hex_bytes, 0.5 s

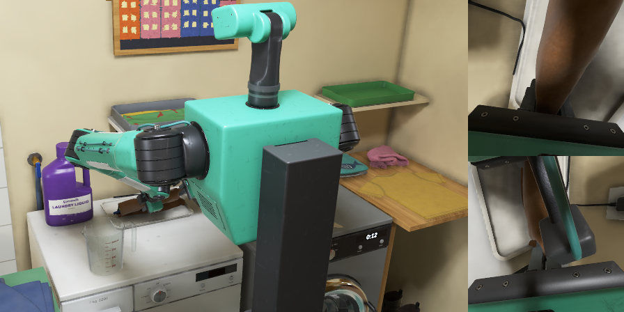R -153 909 1865, -45 68 59, -41 -74 54, 4. L -285 952 1834, -36 67 65, 41 74 -54, 26. Base. Camera 991, 2 38 93, 100 -5 0

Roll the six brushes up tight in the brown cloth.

8017FF8007F07F17FBF418047F080F7FE80A7FC66B800800800
